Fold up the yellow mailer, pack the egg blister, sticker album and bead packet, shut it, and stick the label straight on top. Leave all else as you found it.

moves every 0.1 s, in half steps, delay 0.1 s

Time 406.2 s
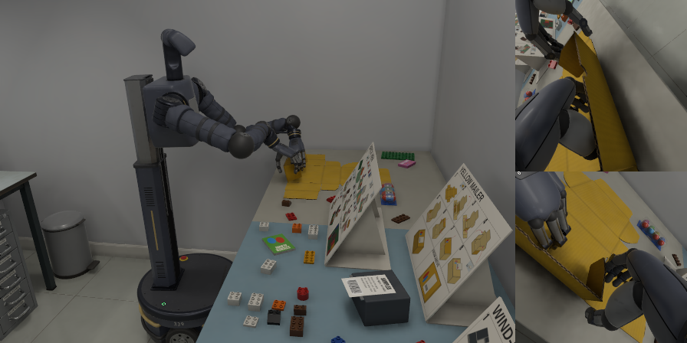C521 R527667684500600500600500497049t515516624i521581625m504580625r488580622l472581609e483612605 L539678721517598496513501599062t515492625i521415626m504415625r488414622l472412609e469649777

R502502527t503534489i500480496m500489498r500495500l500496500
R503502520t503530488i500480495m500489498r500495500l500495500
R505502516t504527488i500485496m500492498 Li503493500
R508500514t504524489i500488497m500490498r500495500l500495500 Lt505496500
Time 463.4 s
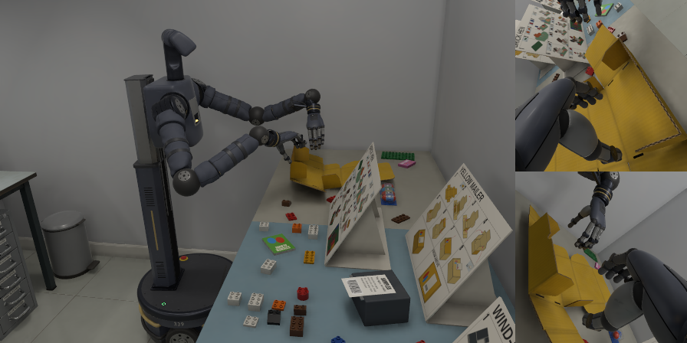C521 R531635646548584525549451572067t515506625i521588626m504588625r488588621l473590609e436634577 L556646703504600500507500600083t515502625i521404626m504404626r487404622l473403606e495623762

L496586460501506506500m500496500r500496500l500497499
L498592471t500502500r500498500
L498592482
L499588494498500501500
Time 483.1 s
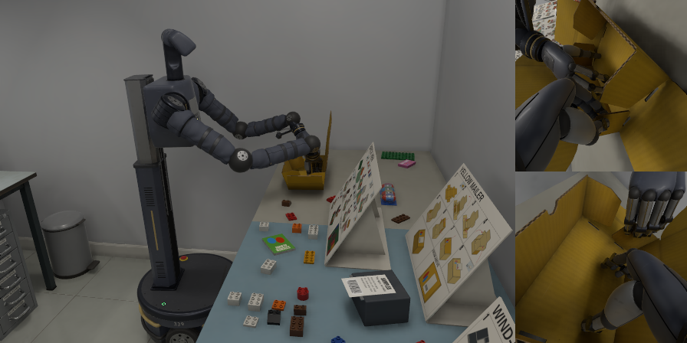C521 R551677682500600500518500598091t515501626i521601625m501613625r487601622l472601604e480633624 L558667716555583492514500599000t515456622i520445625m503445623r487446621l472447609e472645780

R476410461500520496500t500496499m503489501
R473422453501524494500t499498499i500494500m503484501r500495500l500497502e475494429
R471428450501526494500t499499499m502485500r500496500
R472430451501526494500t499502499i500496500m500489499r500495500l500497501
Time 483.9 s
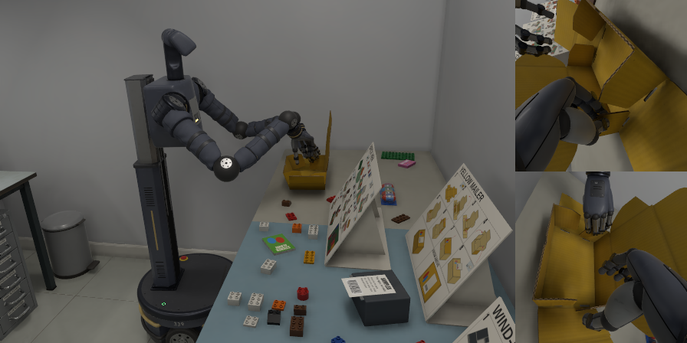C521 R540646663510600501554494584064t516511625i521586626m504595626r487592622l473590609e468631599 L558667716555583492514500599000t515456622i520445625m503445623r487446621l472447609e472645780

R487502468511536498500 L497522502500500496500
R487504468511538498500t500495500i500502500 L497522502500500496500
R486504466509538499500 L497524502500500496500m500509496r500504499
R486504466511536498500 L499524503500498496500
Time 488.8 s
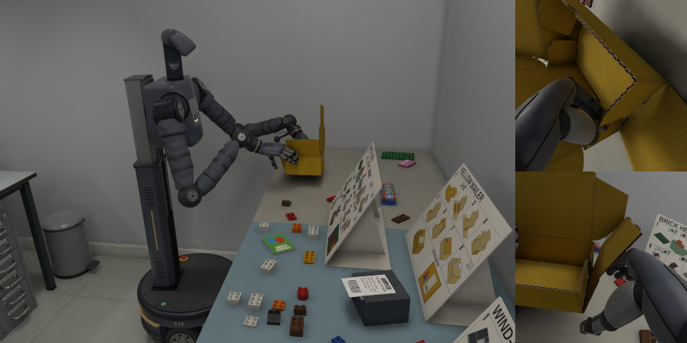C521 R524652666547586520587459472085t515497625i521598626m504596625r487597622l473597606e429665619 L557668717562578491513501599000t516456622i518443625m504448623r488452620l472447609e467648782

R492504465502512499500t501531500i500485502m500491500
R492502460502514496500t502542494i499478501m500488499r500498500l500498501e473498484
R492504460503512498500t499488499i500503499m500501500
R494506459504510500500i501512497
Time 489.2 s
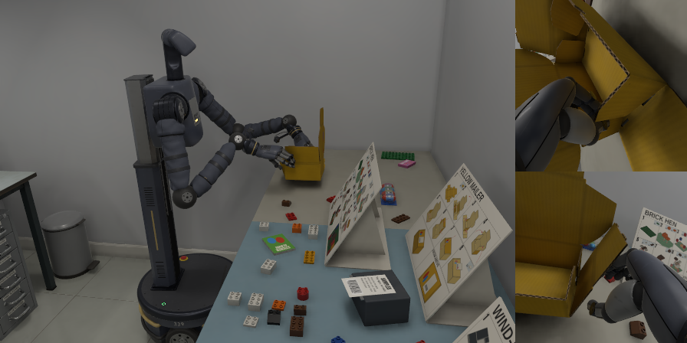C521 R522653659550585518583458463035t516532624i520579627m504586625r487594622l473595607e424665617 L557669717562578491514501599000t515456622i518444625m504447624r488450621l472447609e467648782

R495508461504508502500i501517497 L502518496503494505500r500504498
R496510460504504507500i501510498 L506512491503484505500
R499512461505502509500i500503500 L509508488501476506500t506466479i501522490m501510495r501507497
R498512459505502509500i500498501 L508504483500472507500
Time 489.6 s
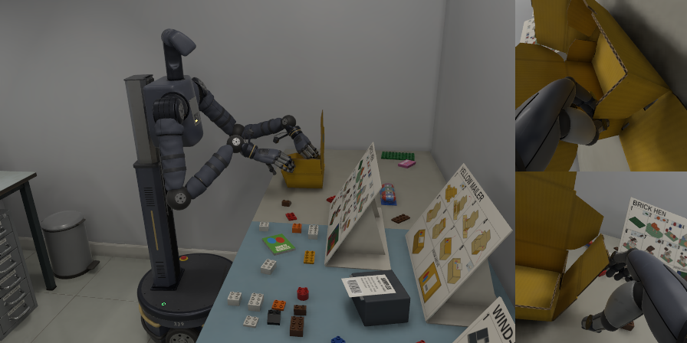C521 R520654651549585519582462458078t514502625i521597624m504592625r487594622l473594607e419664613 L557669715561579496507500600000t515456622i519444625m503446624r487449621l472447609e468649781

R496512460505500509500i500496501 L507502481500470507500
R497512462505498509500 L507504481500468507500
R499512461503498508500i500498500 L507504481500466507500
R499512461503498508500 L507504481500466507500
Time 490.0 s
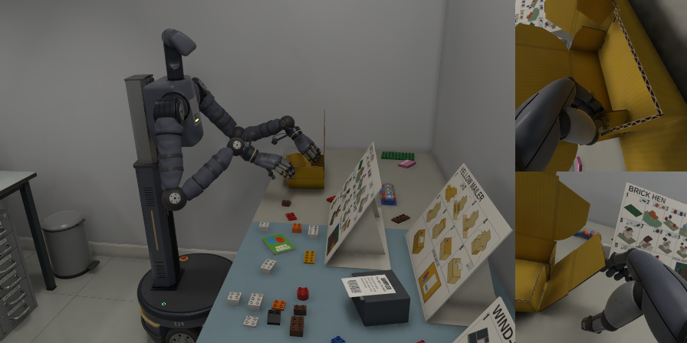C521 R519657642544587522585469457077t514501625i521594625m504593625r487594622l473594607e416661606 L559668712557581509485500599000t516455622i520443625m503446624r487449621l472447609e468651775

R499510472501498506500 L506504482499468506500
L504504483499472506500
L502504487499480506500
R500500500
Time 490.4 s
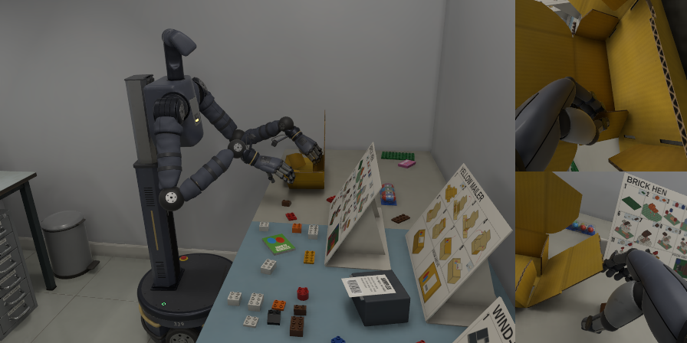C521 R519658638540588524586472458077t514501625i521593625m504593625r487594622l473594607e415659601 L560668709552583520464500593000t516455622i520443625m503446624r487449621l472447609e468652767

R500500500 Li500523488r501505497
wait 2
Lt505467479r501507497
hold
R497498502e500498493
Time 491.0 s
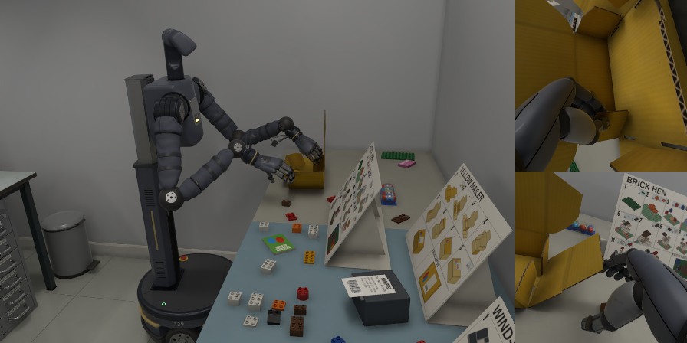C521 R519658638540588523586472458077t514501625i521593625m504593625r487594622l473594607e415659601 L560668709551583521462499593000t516455622i520443625m503446624r487449621l472447609e469653765

R494496501
R493496500
R494498501
hold
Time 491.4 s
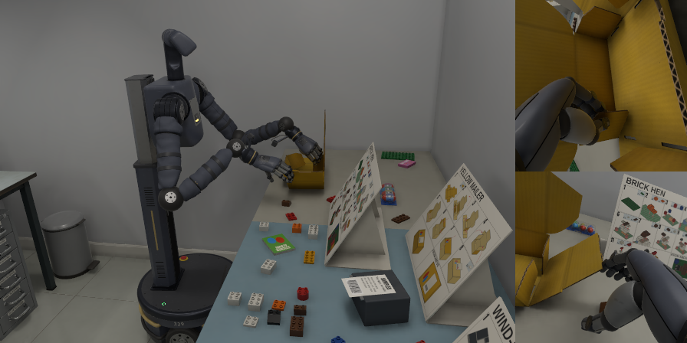C521 R518657638540588523586472458077t514501625i521593625m504593625r487594622l473594607e414658600 L560668709551583521462499593000t516455622i520443625m503446624r487450621l472447609e469653765

hold
hold
R511500498501490497500t501499499i500501500m500501500l500501500
R520498497499480494500r500501500
R520492506496484490500
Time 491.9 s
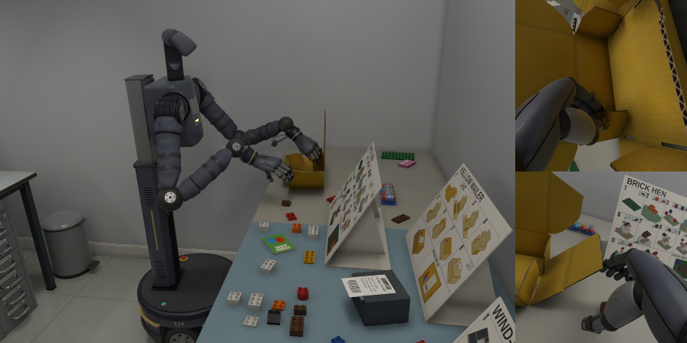C521 R518657638540588525587471460077t515501625i521593625m504593625r487594622l473594607e414658599 L560668709551583521462499593000t516455622i520443625m503446624r487450621l472447609e469653765

R517488520497494488500t500499500
R511484533498502489500
R507484538498506489500
R506484541496508490500
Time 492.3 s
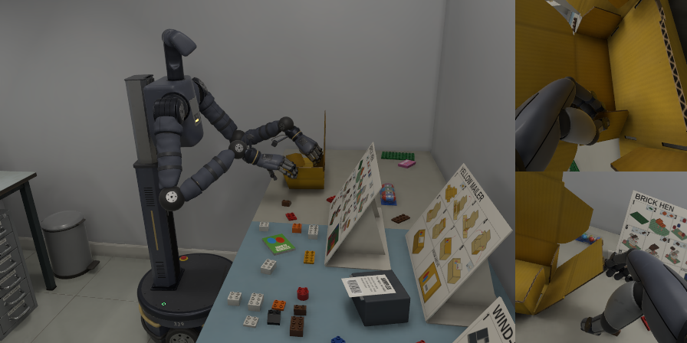C521 R522655641545586525587464466079t515500624i521593625m504593625r487595622l473594608e416658600 L560668709551583521462499593000t516455622i520443625m503446624r487450621l472447609e469653765

R506486541495508491500
R504488540495506491500
R504490540493504493500t500499500i500501500m500501500l500502499
R504492540493500497500
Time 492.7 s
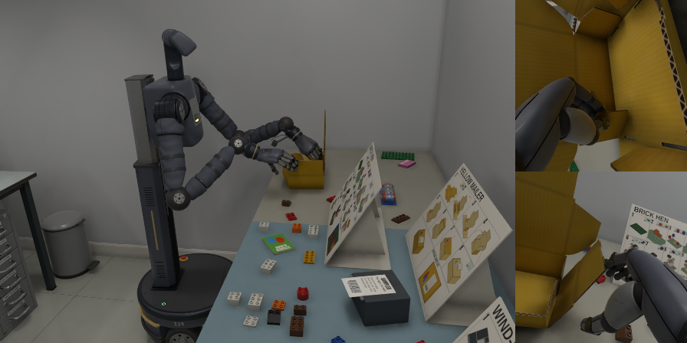C521 R523652650552583520582457463079t515500624i521594625m504593625r487595622l473594608e419663611 L560668709551583521462499593000t516455622i520443625m503446624r487450621l472447609e469653765

R504494540494498499500t500499500i500502500m500502500r500501500l499503499
R504496537496494500500t500499500i500502500e519502516
R503496536497492502500t500499500i500503500m500502500r500502500l499504499e522500510
R504500533498492504500t500499500e521500511
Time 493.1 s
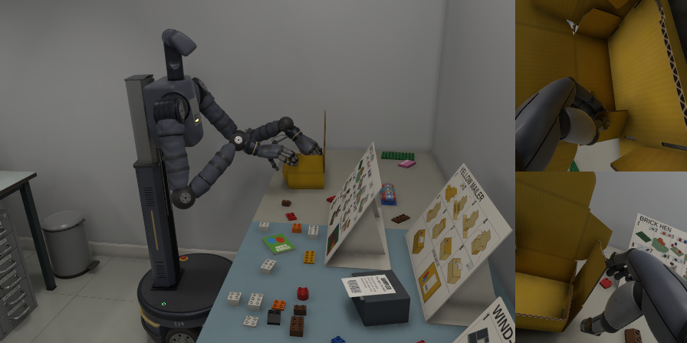C521 R524650658553583517582454466082t515498624i521596625m504595625r487595622l472595607e423665617 L560668709551583521462499593000t516455622i520443625m503446624r487450621l472447609e469653765

R503504531498494504500t500499500e518502514
R505504530498494504500m500501500r500501500
R505504527499494506500
R503504517
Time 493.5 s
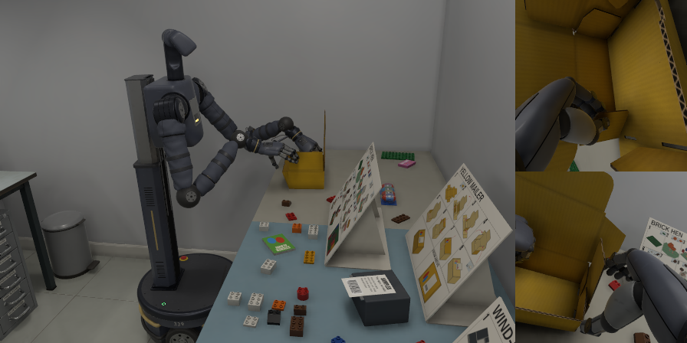C521 R525651665551584518585455471085t515497624i521598625m504596625r487597622l472596607e427665620 L560668709551583521462499593000t516455622i520443625m503446624r487450621l472447609e469653765

Ri501499501
hold
Ri501498501 Lt505468480r502507496
R501502502499502498500t500498500i501500500m500502500r500502500l500504498
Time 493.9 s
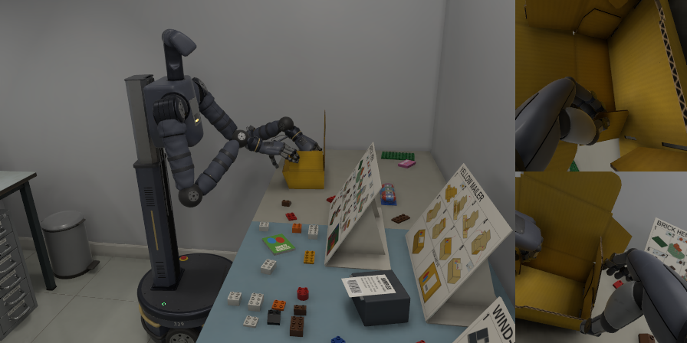C521 R525651667549585518586457472086t515497624i521598626m504597625r487597622l472596607e428665621 L560668709551583521462499593000t516456622i520443625m503446624r487450621l472447609e469653765

R501508502496504490500 L497510499
R500514504494508483500t500496500i500503500m500504500r500504500l500505498 L496516500r502509495
R500518504494512478500i500503500 L496518500
R503520505494512475500t500501500i500499500m500499500r500499500l500501500 L496520500i499524488r501507496
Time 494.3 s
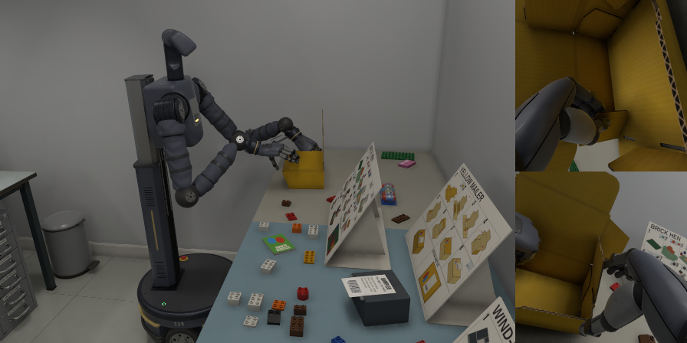C521 R525653667557581513580448470092t515494624i521601626m504600625r487600622l472599605e425666622 L559669709551583521462500593000t516456622i520443625m503447624r489450620l472447609e468653766

R508516505495512480500m500498500e475504513 L496520500
R509510504496512486500t500505500i500496500m500496500r500497500e496502509 Lr500506497
R511508503496512490500t500505501m500499500r500497500l500498501e505502509 L497520499
R513508502496512490500t500517501i500491501m500495500r500495500l499497501e508500509
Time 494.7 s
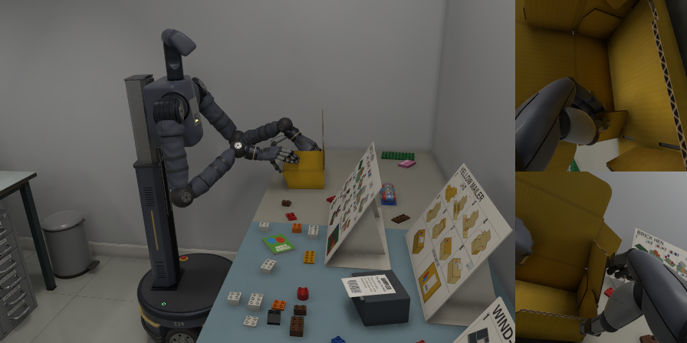C521 R527655668568573505569437465086t515497624i521599625m504598625r487598622l473598606e419667625 L559669709552583521462500593000t516456622i521443625m503447623r488450620l472447609e468653766

R514506500496514490500t501535499i500482502m500490500r500494500l500496502e511500507 Lr501507496
R513506499496514490500t502538497i500480502m500489500r500496500e514500508
R513508502497512492500t501521498i500489501m500494500e513500506
R511508503497510492500t501511496i500485497m500490499r500494500l500498501e513500506
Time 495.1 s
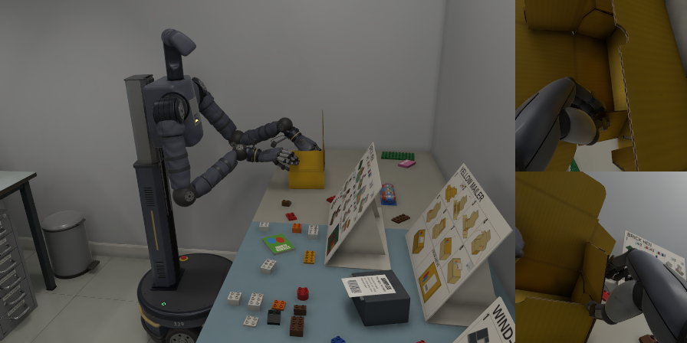C521 R529656667574568496561431460042t515528624i520583627m504588625r487592622l473593608e422667627 L559669709552583521462500593000t516456622i521443625m503447623r488450620l472447609e468653766

R509504504499506494500m500488499r500483500l500485501e509500504
Rt502499499i500492498m500491500
R506502501t501494501i501500499m500498500r500490500
R506502501t501492501i501502500
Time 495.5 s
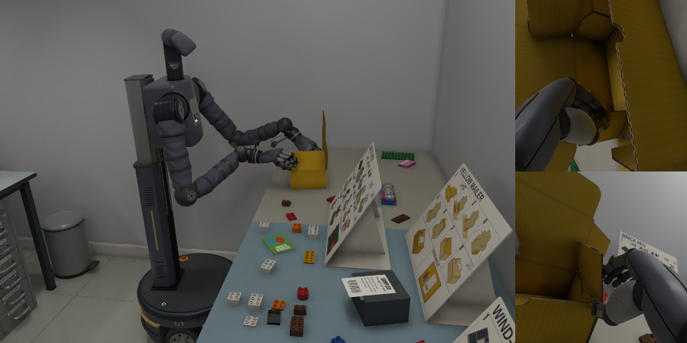C521 R530656667576565492557429458032t514529622i520576625m504577625r487577622l473579609e423667628 L559669709552583521462500593000t516456622i521443625m503447623r488450620l472447609e468653766

Rt501499501i501496500m500496500r500496500l500496500
R503500501501500502500t501501500r500494500l500494500
R503494498503496512500t501500500i501496500m500497500r500497500l500497500e519494486 L496524498
R505488497508490524500t500494501i501500500m500502501r500503500l500503500e539488471 L494526499
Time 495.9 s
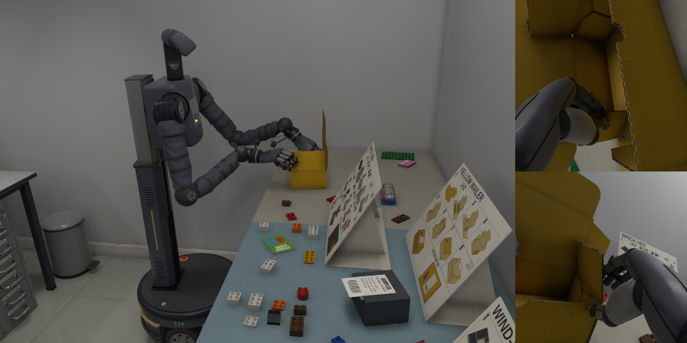C521 R530656667575566493557430458035t515525624i521576625m504574625r487572622l473574609e423667628 L559669709552583521462500593000t516456622i521443625m503447623r488450620l472447609e468653766

R506484494510486531500t500489501i500503500m500506500r500508500l500507500e542488476 Li499524488m502510495
R503482493511486533500t500492501i500503500m500504500r500506500e538490488 L496526498t505466478i499523489m501508496r500502499
R502486496509488530500t500493500i500506500m500505500r500506500l500505500
R502490496506490522500m500502500r500503500
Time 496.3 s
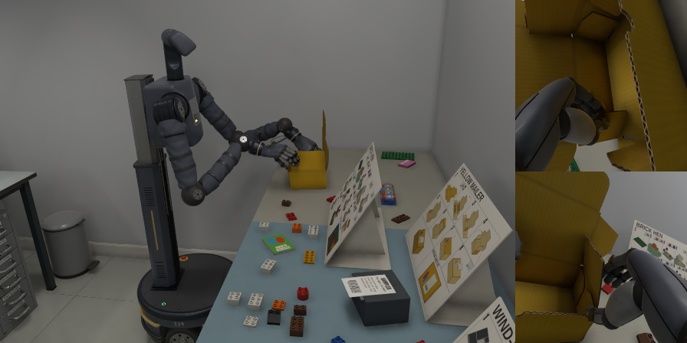C521 R530653666559581504575447459047t515516625i521578625m504578625r487578622l473580609e431665623 L559669709552583521462500593000t516455622i520443625m504446624r488450620l472447609e467653766

R501496497504492514500t500496500i501506500m500504500r500504500l500504500
R499502498503492508500t500497500i501505500r500503500l500504500
R499502498501494506500t500496500i501505500m500503500r500503500l500503500
R499500498503494508500t500496500i501505500m500503500r500504500l500504500
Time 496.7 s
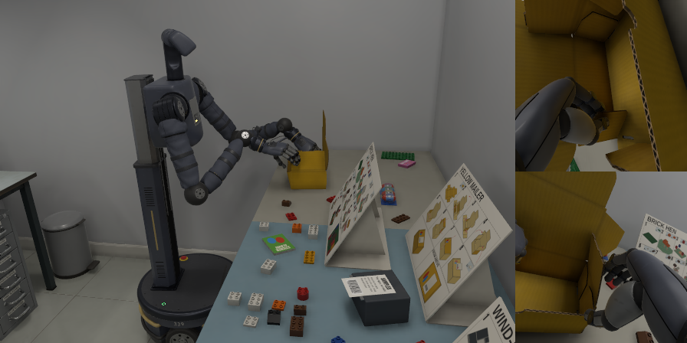C521 R529652666551586510582456463057t515512624i521585625m504582625r487583622l473585609e434664622 L559669709552583521462501592000t515455621i519443625m503446624r487449620l472447609e467654766

R499498498503494508500m500503500
R499500498501494506500t500496500i500504500m500504500r500504500l500504500
R497502499500494500500t500496500i500503500m500504500r500503500l501501500
R496504500500496496500t500495500i500504500m500505500r500504500l500503499
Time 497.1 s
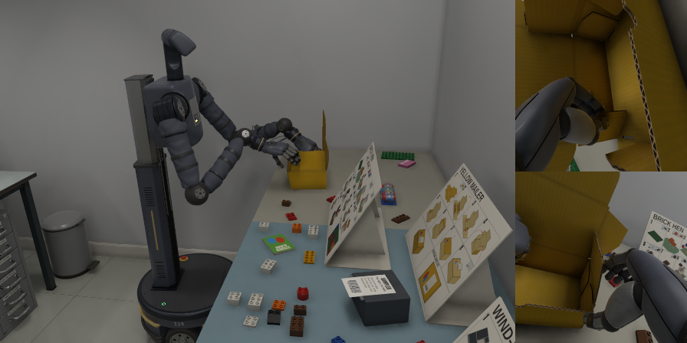C521 R528652666546588513585460466066t515507624i521590625m504586625r487587622l472590609e435663621 L559669709552583521462501592000t515455621i519443625m503446624r487449620l472447609e467654766

R493504500499496494500t500495500i500504500m500504500r500504500l500503499
R493504500499496494500t500497500
hold
R500504500501500497500
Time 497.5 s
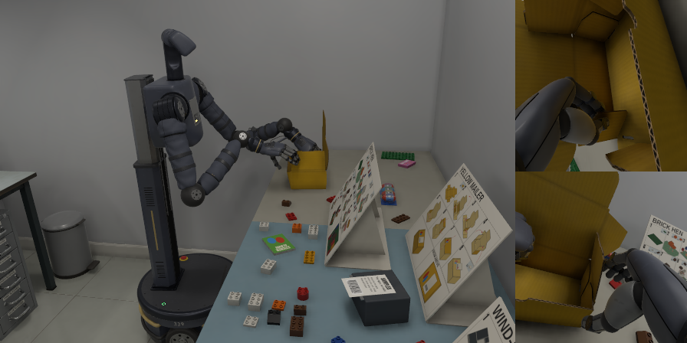C521 R526653666550586514584456469075t515503625i521595625m504591625r487591622l472593608e432664618 L559669709552583521462501592000t515455621i519443625m503446624r487449620l472447609e467654766

R500508500497502488500i500499500
R497514499495504477500i500498500
R497516499494504471500i500497500
R498518501494504468500i500497500e452504495
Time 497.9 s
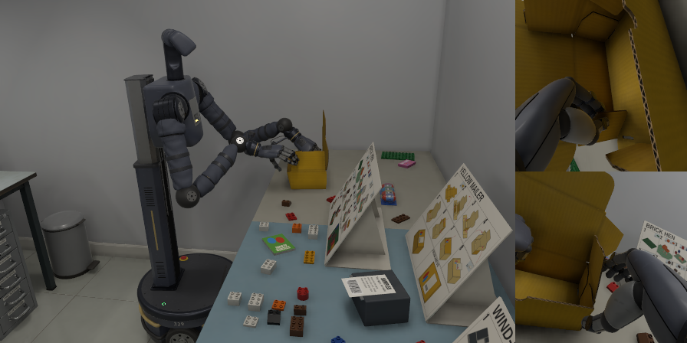C521 R526654666560579511578446468075t515502625i521594625m504591625r487591622l472593608e427665617 L559669709552583521462501592000t515455621i519443625m503446624r487449620l472447609e467654766

R504514502495504473500
R513512502496504482500i500498500
R522508501498504489500i500498500
R527506502500504493500
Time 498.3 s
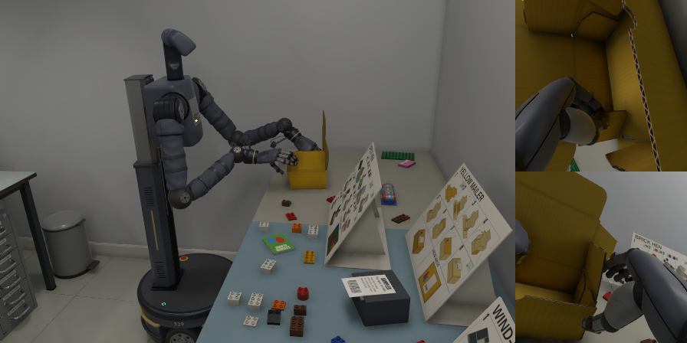C521 R527656666573568506566432468074t515502624i521591625m504591625r487591622l472593608e419665618 L559669709552583521462501592000t515455621i519443625m503446624r487449620l472447609e467653766

R529504501499504494500
R526506500498502497500
R519504500501502497500i501500500
hold
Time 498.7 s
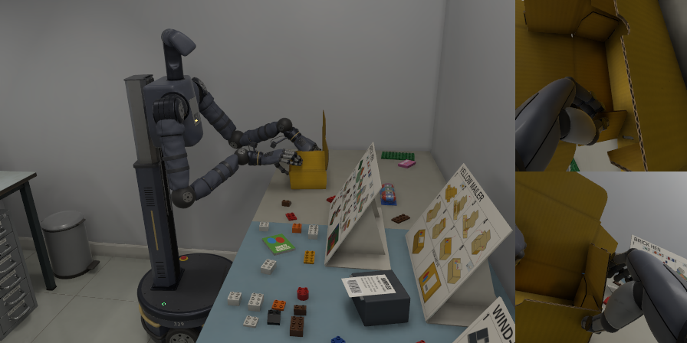C521 R532656666576565504562429467074t515502624i520591625m504591625r487591622l472593608e422666620 L559669709552583521462501592000t515455621i519443625m503446624r487449620l472447609e467653766

hold
hold
R504504502497488502500
R506504506494476501500
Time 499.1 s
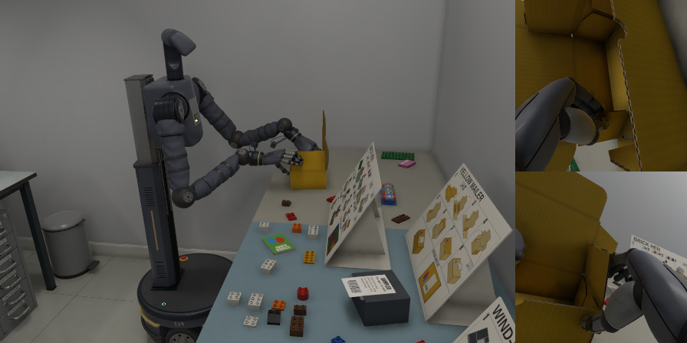C521 R533656666576565504562429467074t515502624i521591625m504591625r487591622l472593608e422666621 L559669709552583521462501592000t515455621i519443625m503446624r487449620l472447609e467653766

R507504507494468501500
R508506509493464504500i501501501
R509506511492466510500i502501501e536462426
R511508510489470516500
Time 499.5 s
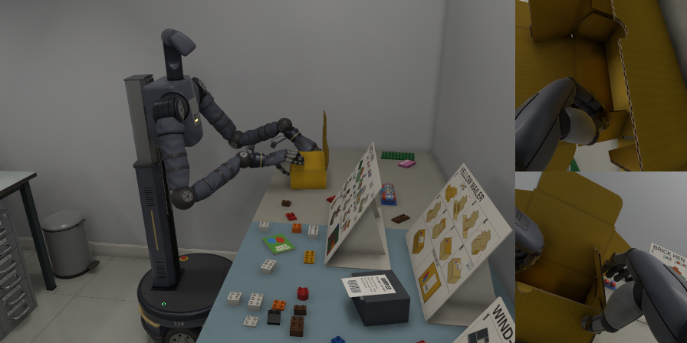C521 R533657668572567518569429486074t515502624i520592625m504591625r487591622l472593608e424662609 L559669709552583521462500592000t515455621i519443625m503446624r487449620l472447609e467653766

R514510510487474520500
R514512510484476524500i502499500
R514514510485480528500i502498500
R515514509483484529500
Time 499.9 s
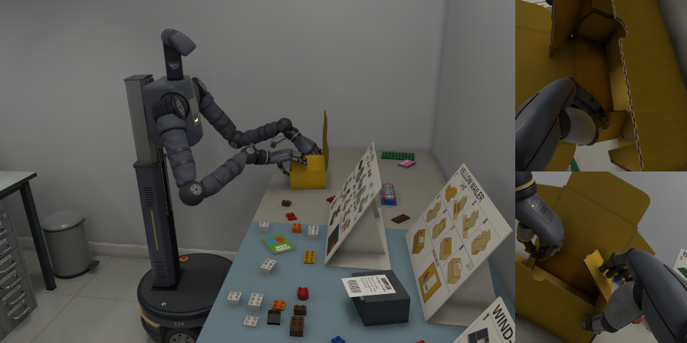C521 R535659670557579523580440506075t515502624i521592626m504591625r487591622l472593608e435653597 L559669709552583521462501592000t515455621i519443625m503446624r487449620l472447609e467653766

R515514509482490532500
R514512508480498532500i500499500
R511512507477502528500
R510514505475506527500i499500500
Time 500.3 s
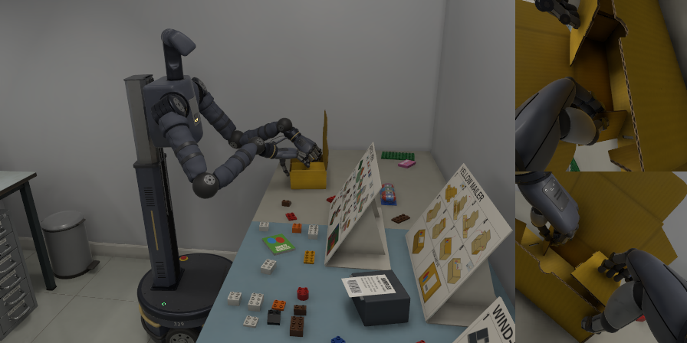C521 R536661671538591514590460517074t515502624i522591626m504591625r487591622l472593608e449645595 L559669709552583521462501592000t515455621i519443625m503446624r487449620l472447609e467653766

R510516505473508524500m501500501
R510516505470510521500i499501500
R509518504469512519500e553486545
R511518503469512519500m500500501
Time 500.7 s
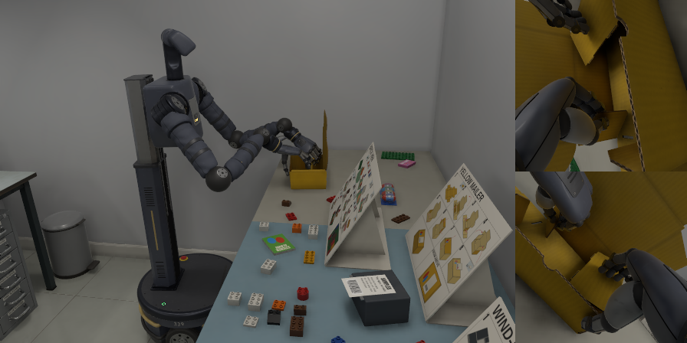C521 R537662672525597492596477518075t515502624i521591626m504591625r487592621l472593608e460642602 L559669709552583521462501592000t515455621i519443625m503446624r487449620l472447609e467653766

R510518501471512518500r500499500
R509518499474510516500
R507516496486506511500
Rt500502500m500500499r500499501
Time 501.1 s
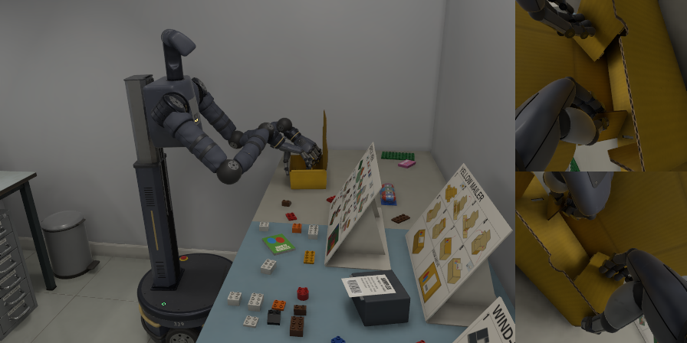C521 R537664672515595472598489516075t515501624i521591626m504591626r488593621l472593608e469639611 L559669709552583521462501593000t515455621i519443625m503446624r487449620l472447609e467654766

hold
R504510495
Rr499498501
R504510495t500499500i500501500m500502500r499499501l500502499
R497510492509494506500
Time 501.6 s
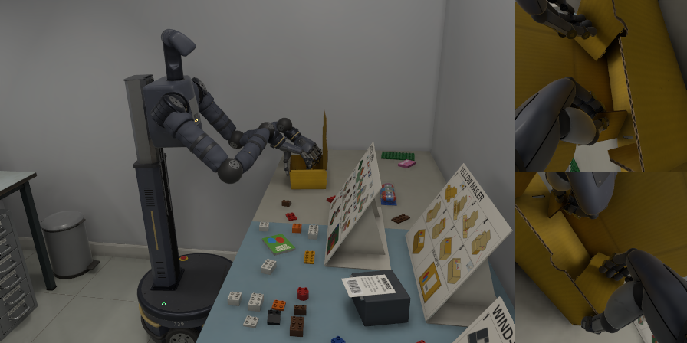C521 R537664672514595471598490516074t515502624i521591626m504591625r488593621l472593608e470639612 L559669709552583521462501593000t515455621i519443625m503446624r487449620l472447609e467654766

R491508489516484511500t500497500i500504500m500504500r499502501l500503499
R491508485519476512500t500497500i500503500
R494508483519470512500t500496500i500504500m500503500r500501501l499505498
R497508480515466509500t500496500i500503500m500503500r500501501
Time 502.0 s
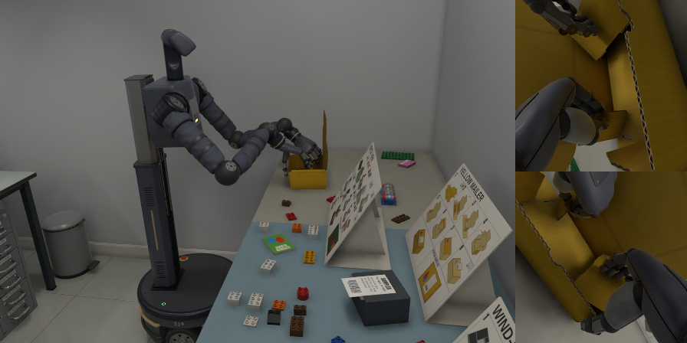C521 R536664671513597480596493526080t515500624i521595626m504595625r487597622l473595607e467639606 L559669709552583521462501593000t515455621i519443625m503446624r487449620l472447609e467654766

R501506478512466509500t500496500i500504500m500503500r500501501l500503498
R503506479511466507500i500502500l500502499
R505506481510466505500t500501500i500499500m500499500r499496500l500499500
R510506486508470502500t500510501i500495500m500497500
